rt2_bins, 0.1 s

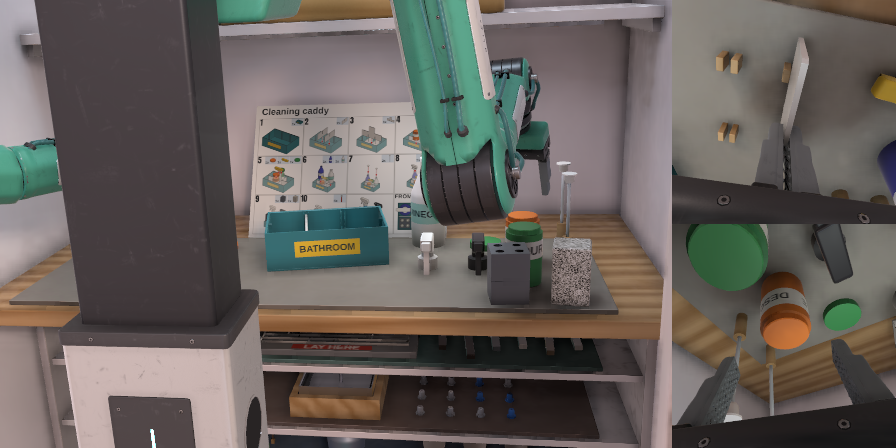R 501 -410 961, 40 -15 -90, 32 95 -1, 80. L 402 186 862, 21 0 -98, 0 100 0, 3. Base. Camera -858 -316 1287, 95 16 -28, 15 -99 -5

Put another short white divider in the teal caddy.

0 128 128 128 128 128 128 70 128 128 138 128 128 128 255 128 128 128
